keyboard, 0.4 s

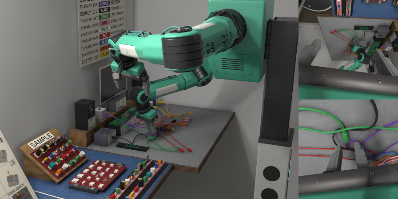R 19 749 1983, 29 92 27, -69 0 73, 26. L -55 414 1522, 15 86 49, -89 -10 45, 110. Base. Camera 803, 0 29 96, 100 -1 0

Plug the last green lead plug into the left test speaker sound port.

R> d8 f33 w2
